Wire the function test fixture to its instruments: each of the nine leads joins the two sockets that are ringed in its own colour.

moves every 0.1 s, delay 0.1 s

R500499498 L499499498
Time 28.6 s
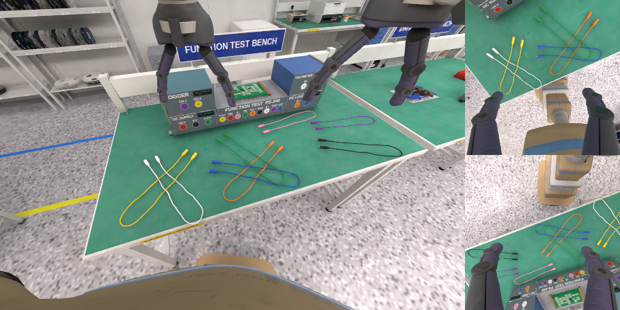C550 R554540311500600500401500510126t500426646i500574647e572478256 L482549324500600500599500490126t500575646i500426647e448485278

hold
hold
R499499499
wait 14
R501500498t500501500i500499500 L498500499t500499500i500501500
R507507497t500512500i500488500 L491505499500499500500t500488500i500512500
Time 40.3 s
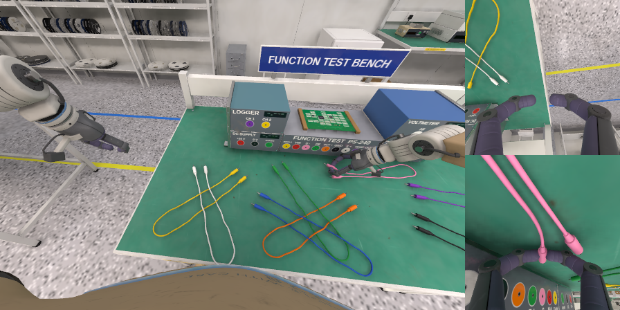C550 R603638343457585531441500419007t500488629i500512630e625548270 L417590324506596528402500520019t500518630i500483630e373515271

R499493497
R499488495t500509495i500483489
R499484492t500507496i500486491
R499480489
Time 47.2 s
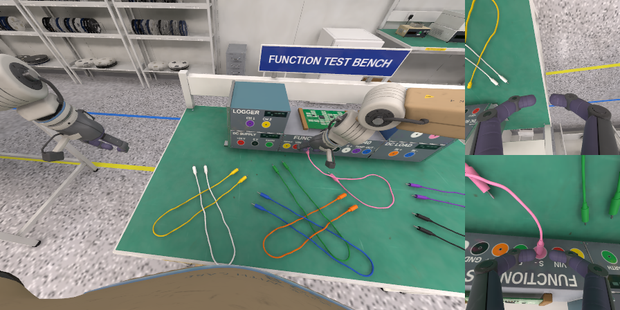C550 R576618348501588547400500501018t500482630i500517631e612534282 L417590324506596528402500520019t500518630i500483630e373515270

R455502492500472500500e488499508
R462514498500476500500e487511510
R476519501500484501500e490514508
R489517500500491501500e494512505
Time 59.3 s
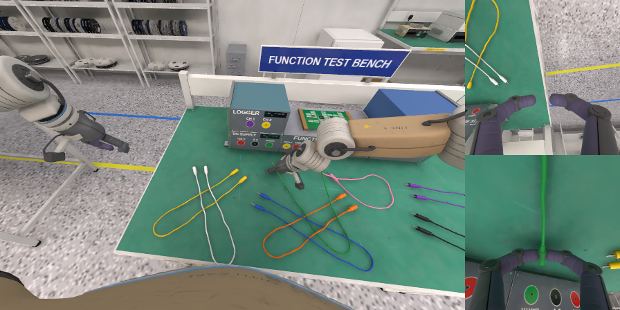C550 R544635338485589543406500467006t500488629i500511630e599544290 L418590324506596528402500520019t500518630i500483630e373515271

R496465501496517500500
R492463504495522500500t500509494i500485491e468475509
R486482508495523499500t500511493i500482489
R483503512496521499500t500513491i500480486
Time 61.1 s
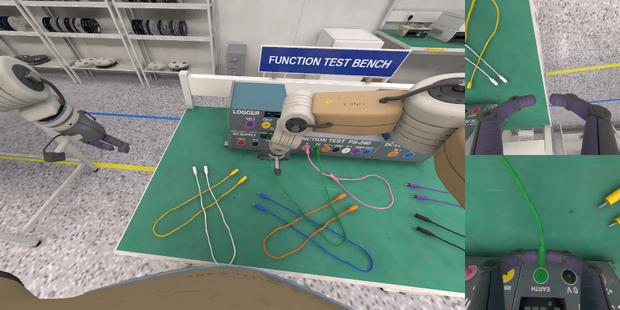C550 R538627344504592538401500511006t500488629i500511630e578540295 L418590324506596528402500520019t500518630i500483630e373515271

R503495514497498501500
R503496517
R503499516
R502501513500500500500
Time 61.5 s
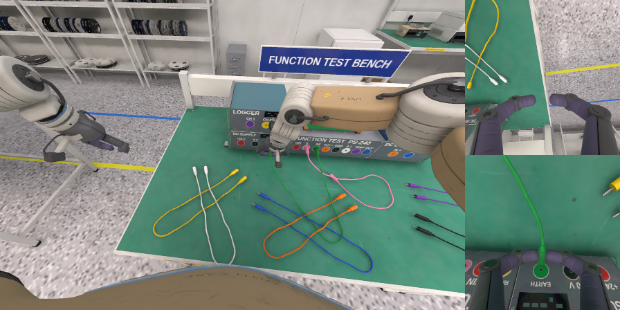C550 R539626350503594535400500509006t500488629i500511630e577540295 L418590324506596528402500520019t500518630i500483630e373515271

R502500510
R502499508
R502499507
R502499505
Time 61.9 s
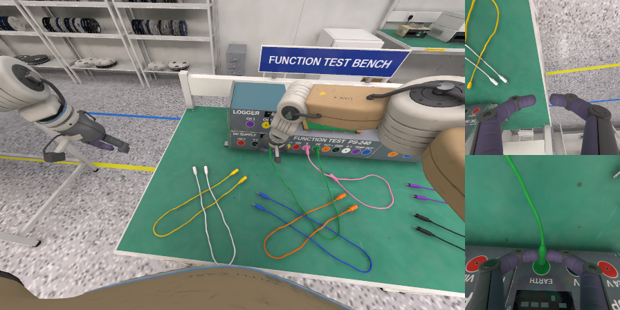C550 R540627355503594535400500509006t500488629i500511630e574541295 L418590324506596528402500520019t500518630i500483630e373515271

R502499504
R502499505t500509495i500485491
R502498505t500511493i500482488
R502498505t500513492i500480486
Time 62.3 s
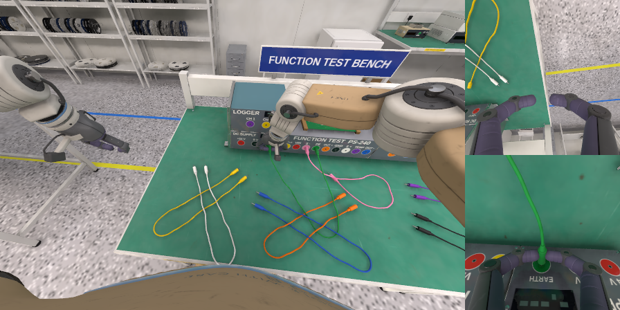C550 R540627357503594535400500509006t500488629i500511630e572541295 L418590324506596528402500520019t500518630i500483630e373515271

R502498505t500514491i500477484
R502498506t500516489i500475481
R502498506t500518487i500473478
R503498507
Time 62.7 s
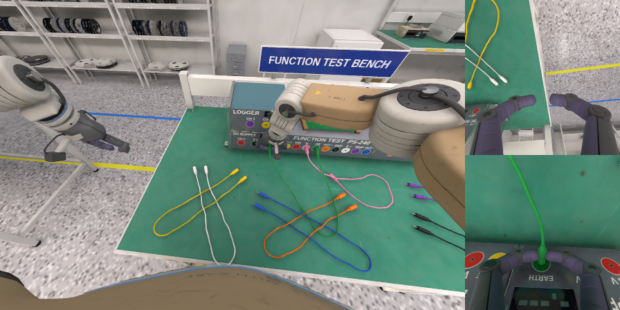C550 R540627359503594535400500509006t500488629i500511630e570542296 L418590325506596528402500520019t500518630i500483630e373515272

R503498508i500473479
R502498506
R502497507
R502498507
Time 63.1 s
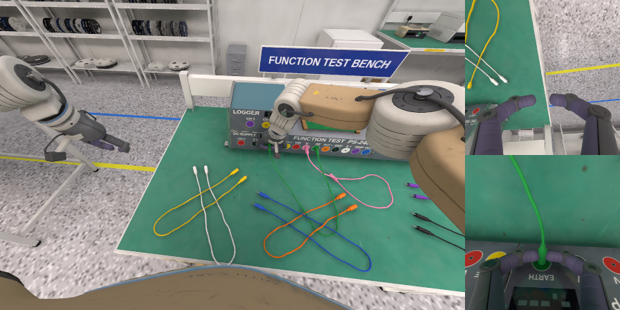C550 R540627360503594535400500509006t500488629i500511630e569543296 L418590325506596528402500520019t500518630i500483630e373515272

R502499506
R502498504
R502498502
R502497501
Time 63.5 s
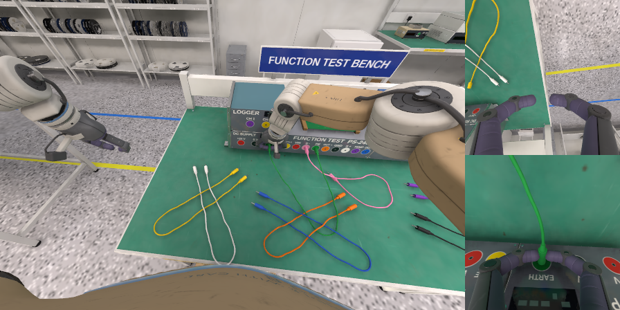C550 R540627360503594535400500509006t500488629i500511630e569543296 L418590325506596528402500520019t500518630i500483630e374515272

hold
hold
R501498500t500514491i500478485
R501498499500500500500t500505497i500491496
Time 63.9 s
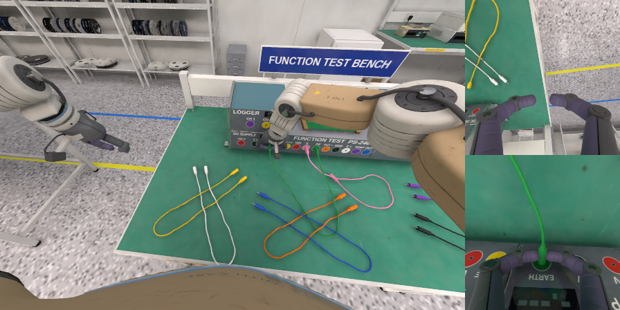C550 R540627359503594535400500509006t500488629i500511630e570542295 L418590325506596528402500520019t500518630i500483630e373515271

R501498498t500499500i500501500
R501497498t500497500i500503500
R501495498t500495500i500505500
R501493496
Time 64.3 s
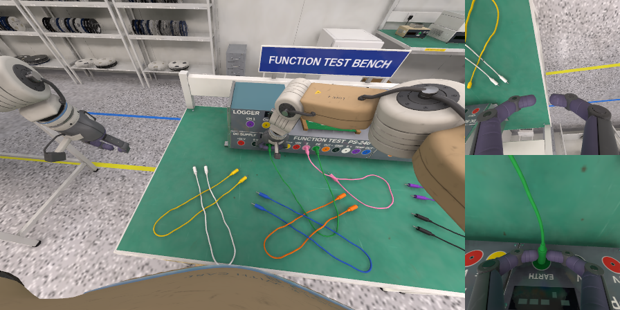C550 R540627359503594535400500509011t500486629i500513630e570542295 L418590324506596528402500520019t500518630i500483630e373515271

R501489491500501500500i500503500
R502484485500503500500
R507477474499509500500t500499501e514481498
R514472463499515499500e517478497
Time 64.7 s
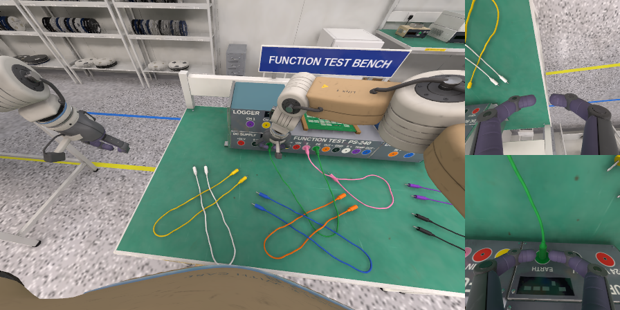C550 R540622354504594535401500512017t500482629i500517630e573539295 L418590324506596528402500520019t500518630i500483630e373515270

R527476457499519499500e523472494
R541484456498522499500i500501500e525468491
R550492457498523499500e526471489
R554497458499524498500e526477488
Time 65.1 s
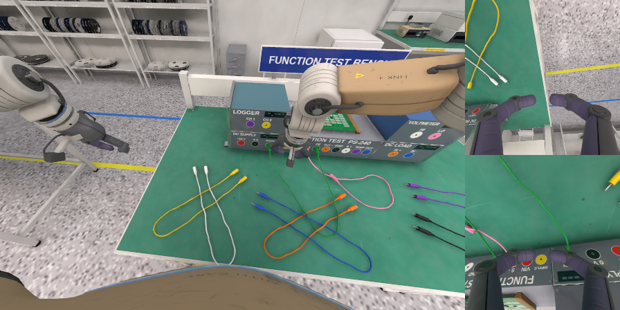C550 R553614338515594532408501539019t500482630i500517630e583527292 L418590324506596528402500520019t500518630i500483630e373515271

R554500459500523498500e525484488
R555500459500523498500e525484486
R555500459501523497500e527490486
R555500460502524497500e527494486
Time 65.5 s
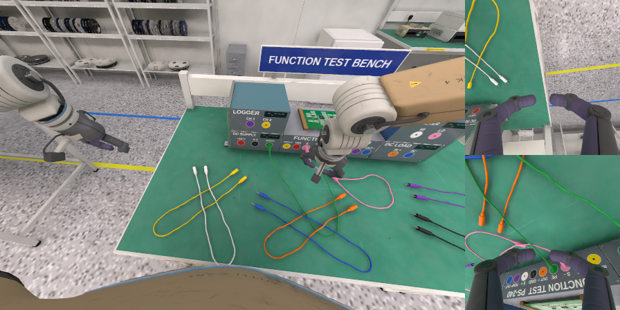C550 R575613321526593526425502567019t500482630i500518630e595518287 L418590324506596528402500520019t500518630i500483630e373515271

R554501461502523497500e523492485
R553504461503523496500e522495486
R545512466503520496500e518507492
R536520473503517497500e514516498
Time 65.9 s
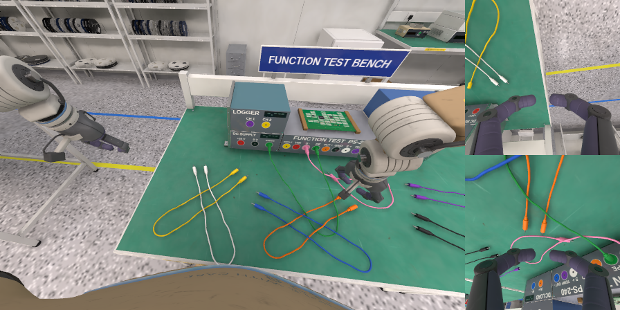C550 R597615305538590520451501587019t500482630i500518630e606515280 L417590324506596528402500520019t500518630i500483630e373515271

R522524483502512497500
R509522492501507498500
R502514497
R500504499500501500500
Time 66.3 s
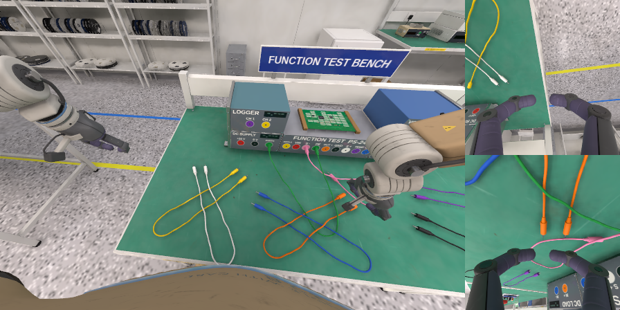C550 R605625299543589516465501593019t500482630i500518630e609523281 L417590324506596528402500520019t500518630i500483630e373515271

hold
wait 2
R500499499
hold
R499499499
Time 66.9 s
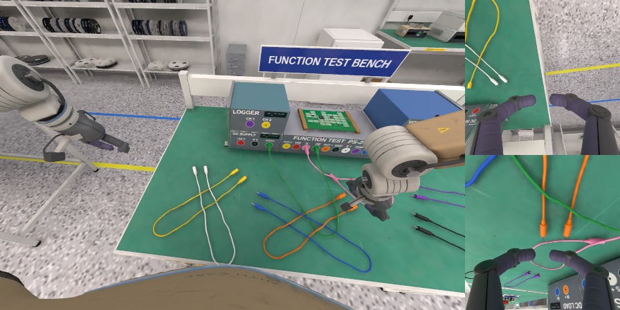C550 R605625299543589516465500594019t500482630i500518630e609524282 L417590324506596528402500520019t500518630i500483630e373515271

hold
hold
hold
R499510498
R497521498500499500500
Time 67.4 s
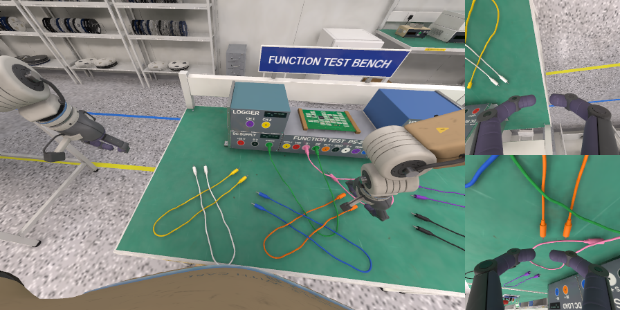C550 R605625299543589516465500594019t500482630i500518630e609524282 L417590324506596528402500520019t500518630i500483630e373515271

R497526498500498500500
R497524498
R499519498501499500500
R500513499
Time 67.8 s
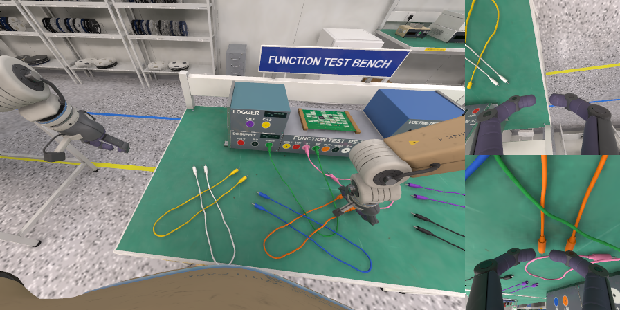C550 R603635299543589516464501593019t500482630i500518630e606532285 L417590324506596528402500520019t500518630i500483630e373515271

R500507499
Ri500501502
hold
Ri500501501
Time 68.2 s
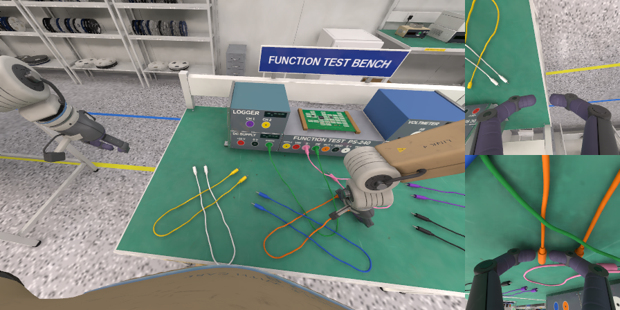C550 R603639299543588517463500593018t500482629i500517630e606536286 L418590324506596528402500520019t500518630i500483630e373515271

hold
Rt500504501i500496501
hold
Rt500504501
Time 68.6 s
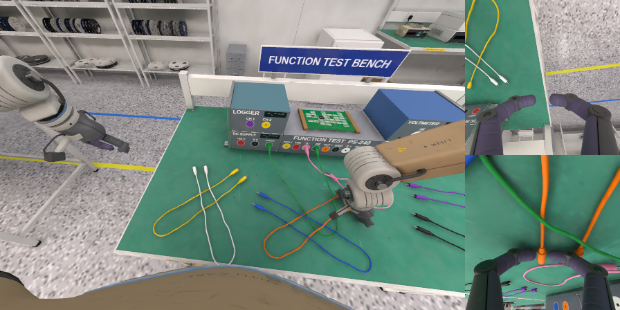C550 R603639299543589517463500593016t500483629i500516630e606535286 L418590324506596528402500520019t500518630i500483630e373515271

Rt500503501i500496501
Rt500498500i500500501
Rt500504497i500490495
Rt500511492i500480486
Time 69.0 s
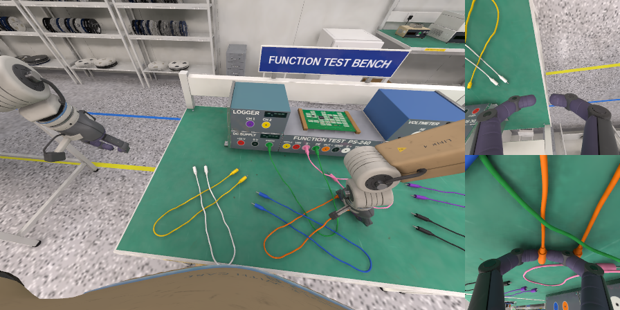C550 R603638299543589517463500593009t500486630i500513630e606535286 L418590324506596528402500520019t500518630i500483630e373515271

Rt500517488i500474480
R501499498t500517489i500475481
Rt500518489i500474481
hold
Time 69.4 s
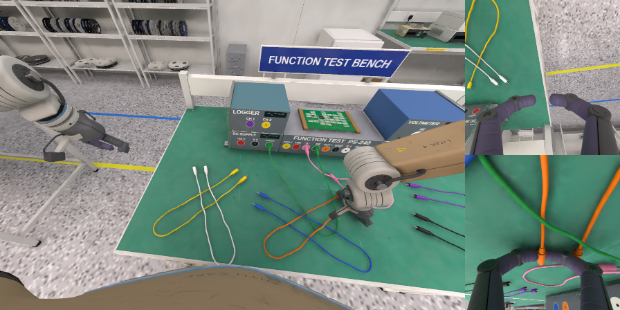C550 R603639299543589517463500593007t500487628i500511629e606536286 L418590324506596528402500520019t500518630i500483630e373515271

Ri500473480
R501499499
R499498498
R496497497
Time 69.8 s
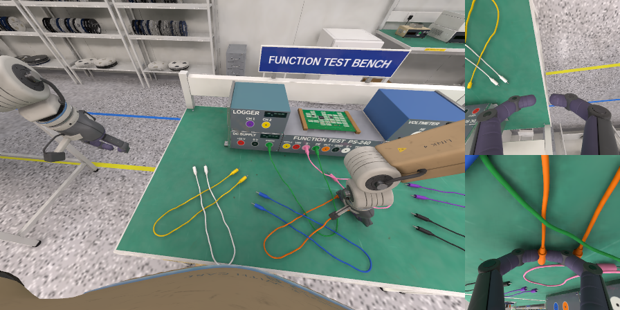C550 R603639299543589517463500593007t500488629i500511630e606535286 L418590324506596528402500520019t500518630i500483630e373515271

R492495495t500515490i500476483
R489494494t500511493i500481487
R487493494t500508495i500486491
R488489495t500507496i500487492
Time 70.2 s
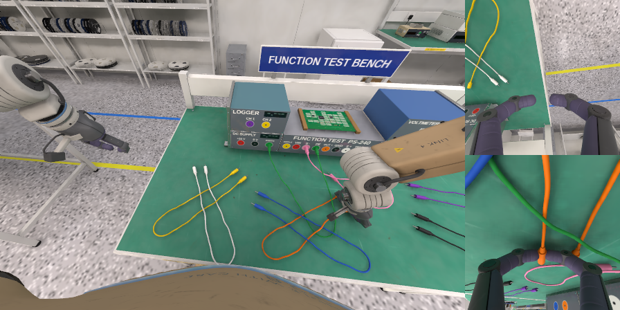C550 R600637297543589517463500593007t500487629i500511630e603535287 L417590324506596528402500520019t500518630i500483630e373515271

R494483496e492484501
R499477498499497501500e501478495
R501472499498491502500e513475488
R503465501496483503500
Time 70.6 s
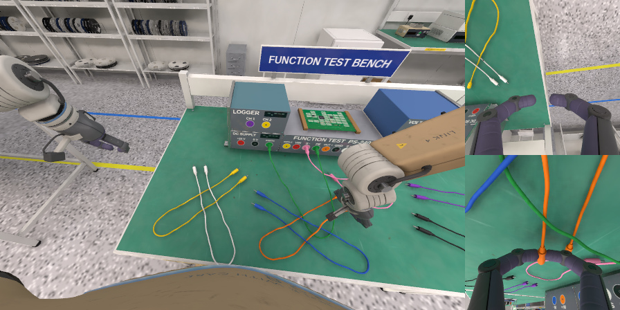C550 R597631296542589518461500592007t500487629i500511630e601529287 L418590324506596528402500520019t500518630i500483630e373515271

R506455505495475504500
R509447509495469504500t500510494i500484490
R513445511497466503500t500512493i500481488
R520453516498466503500t500513491i500479485
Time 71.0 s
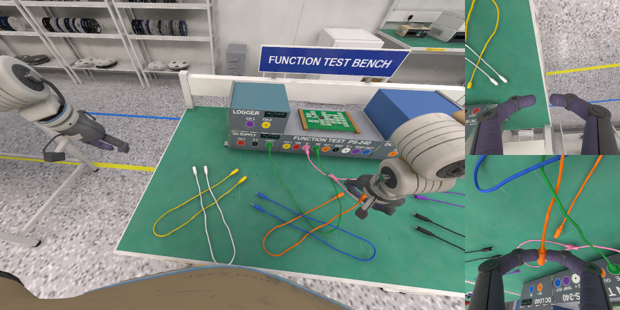C550 R598613299531592524433502574007t500487629i500511630e616515272 L418590324506596528402500520019t500518630i500483630e373515271

R528465526499465502500t500515490i500477483
R533479532500466501500t500517488i500474480
R533489533501470500500i500473478
R528496528502477499500t500519487i500472478e512520488
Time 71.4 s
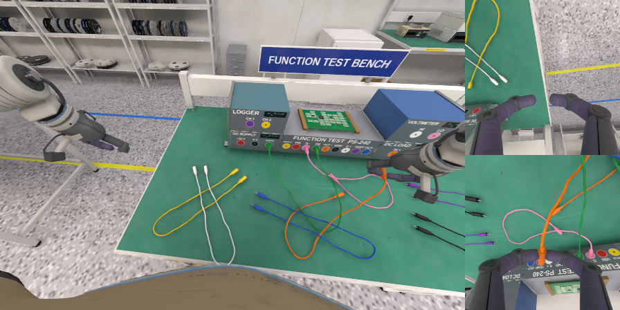C550 R606599308515593533408500539006t500487629i500511630e634517249 L417590325506596528402500520019t500518630i500483630e373516271

R521498521502485499500e507517496
R514499513502493499500e503511501
Rt500517488i500472479
Rt500514491i500476484
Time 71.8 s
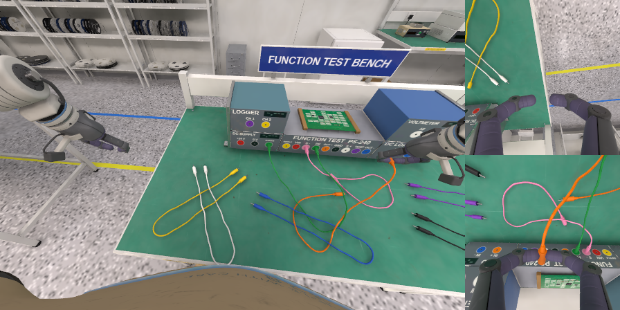C550 R617597319504593537401500511006t500488630i500511630e637524245 L417590324506596528402500520019t500518630i500483630e372515271

Rt500511493i500481488
R500499499t500509495i500485491
hold
hold
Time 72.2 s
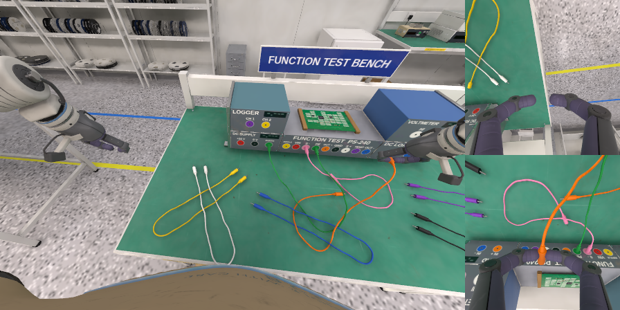C550 R618598320504592538401500511006t500488630i500511631e637524245 L417590324506596528402500520019t500518630i500483630e373515271

hold
R499499499500499500500 B500495500
B500482500
B500467499
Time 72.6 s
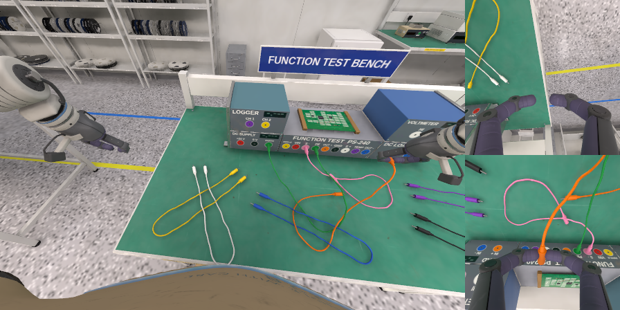C550 R618597320504592538401500511006t500488630i500511631e638524245 L418591324506596528402501520019t500518630i500483630e373515271

B500454499
B501445499
B501442499
B500444499
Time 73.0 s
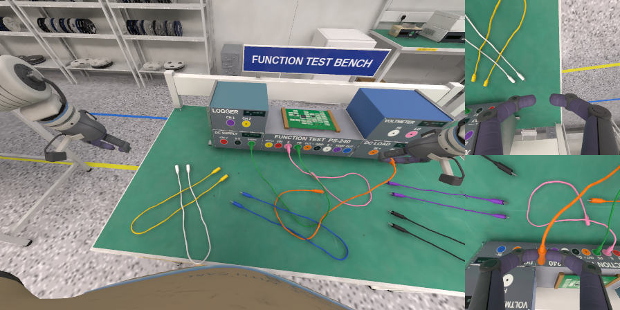C550 R618598320504592538401500511006t500488630i500511631e634525245 L418590324506596528402500521019t500518630i500483630e370515272

B500452499
B500463499
B500478499
hold
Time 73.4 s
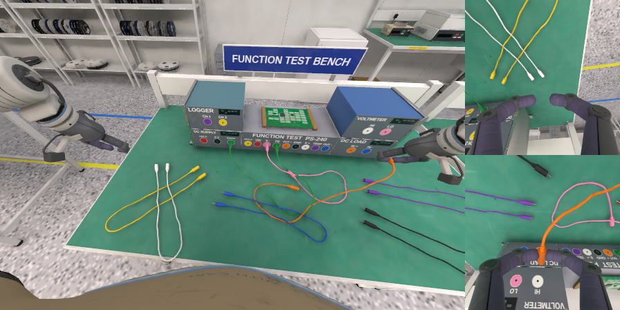C550 R617598320504592538401500510006t500488630i500511631e635524246 L417590324506596528402500520019t500518630i500483630e370516271

hold
hold
hold
hold
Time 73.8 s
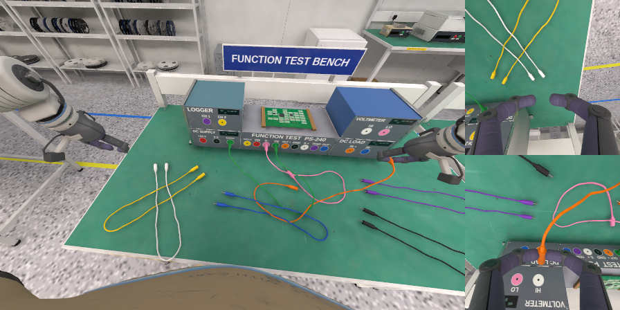C550 R618597320504592538401500510006t500488630i500511631e638524246 L417590324506596528402501520019t500518630i500483630e373516271

R501500499 L501498499
R500504503 L499499499
R500511507
R501520511e498512513
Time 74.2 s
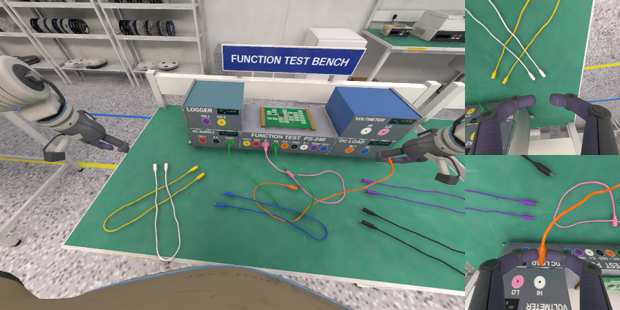C550 R618599321504592538401500510006t500488630i500511631e637524246 L417590325506596528402500520019t500518630i500483630e372516271

R503528514501499500500
R505536518t500510493i500484489
R505540521502498500500t500512492i500481487
R504537519t500514491i500478485
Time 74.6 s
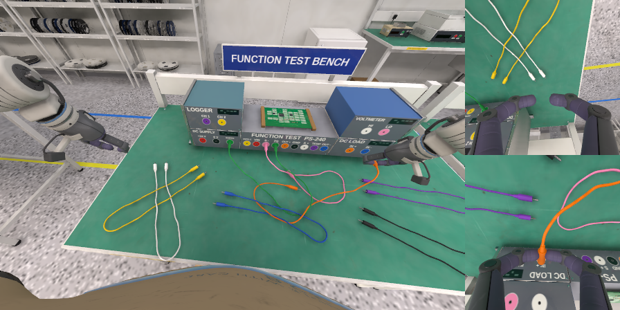C550 R619613328504592538400500509006t500488630i500511631e636530252 L417590325506596528402500520019t500518630i500483630e372516271

R503532516502499500500t500516489i500476482
R502524513502499500500t500517488i500474479
R501517510t500519486i500472476
R500508505
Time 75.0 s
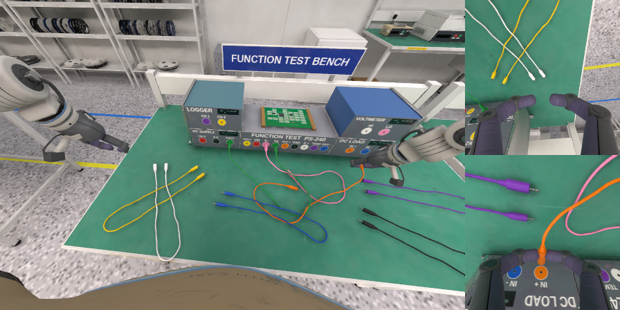C550 R620626335503592540400500507006t500488630i500511631e633536259 L417590324506596528402500520019t500518630i500483630e372516271

Rt500516489i500475481
Rt500512492i500480486
Rt500509494i500485490
R500499499
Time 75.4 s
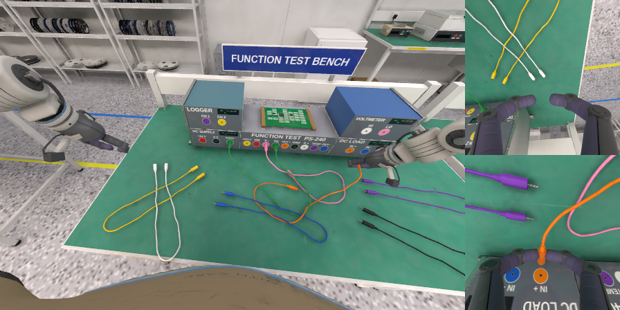C550 R620627336503592540400500507006t500488630i500511631e633537260 L417590324506596528402500520019t500518630i500483630e372516271

hold
R500497503
R500494510
R500495516
R500498516
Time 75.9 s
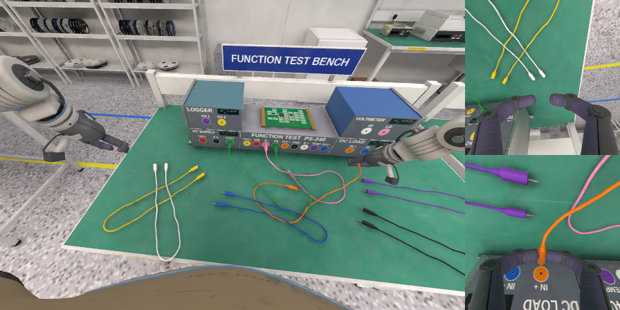C550 R621626338503591540400500508006t500488630i500511631e632537262 L417590324506596528402500520019t500518630i500483630e372516271

R501499515
R501500512
R501500509
R501500507
